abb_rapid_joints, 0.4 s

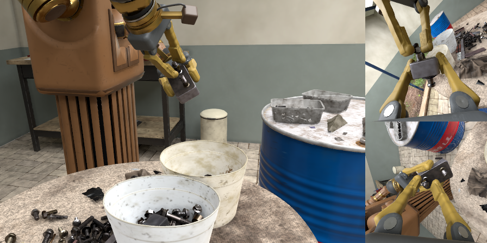R joints 128 -8 -53 116 77 -91 108, 395 -321 243, 20 64 -74, -25 -70 -67, 23. L joints 37 -10 114 88 19 26 -18, 407 -309 204, 36 -93 -10, -84 -28 -48, 45. Torso joints 518. Camera 586 -950 341, -26 91 -32, 97 26 -3
T_ROB_R: MoveAbsJ [127.9,-7.8,-53.3,116.1,77.0,-91.1,107.9], vmax, fine, tool0;
T_ROB_R: g_MoveTo 23.0;
T_ROB_L: MoveAbsJ [36.6,-9.8,114.4,88.1,18.6,26.2,-17.7], vmax, fine, tool0;
T_ROB_L: g_MoveTo 45.0;
Set_torso [518.0];

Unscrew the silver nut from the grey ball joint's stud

T_ROB_R: MoveAbsJ [125.5,-9.5,-55.6,116.5,78.8,-94.0,150.9], vmax, fine, tool0;
T_ROB_R: g_MoveTo 9.0;
T_ROB_L: MoveAbsJ [36.5,-9.7,114.4,88.3,18.6,26.2,-17.7], vmax, fine, tool0;
T_ROB_L: g_MoveTo 33.0;
Set_torso [518.8];
